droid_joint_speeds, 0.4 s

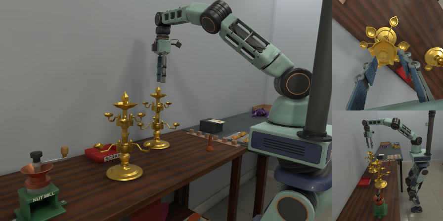R joints -32 49 -61 58 42 92 103, 626 52 361, 0 1 -100, -87 48 0, 52. Torso joints 400. Base. Camera -218 913 413, 67 -72 -18, -73 -69 3

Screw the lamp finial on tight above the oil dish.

[-0.67, -0.51, -0.34, 0.94, -0.31, -0.29, -0.15, 0.34, -0.002, 0.000, 0.000, 0.000]
